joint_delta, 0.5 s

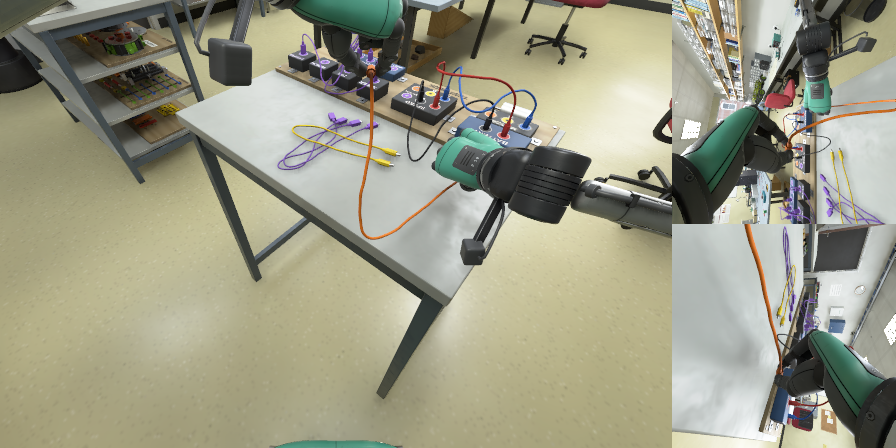R joints 74 67 -77 126 21 -57 14, 560 -219 52, 57 -46 -69, 67 74 5, 1, tips 13 35 125, 16 57 127, 6 45 63, -10 42 56, -22 42 51. L joints 101 38 -71 106 87 -51 -35, 538 -42 243, 58 -19 -79, 10 98 -16, 0, tips 14 -36 124, 16 -57 127, 6 -45 63, -10 -43 56, -22 -42 51. Torso joints 199. Base. Head 0 40. Camera 161 0 401, 64 0 -77, 0 -100 0

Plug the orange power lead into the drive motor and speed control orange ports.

R653500583409994443367499t503511497i502489497m500499501r500500500l501499500 L514488505473424484842499t501489497i501510497m500500500r500500500l500500500 T498 B500500500 E501500
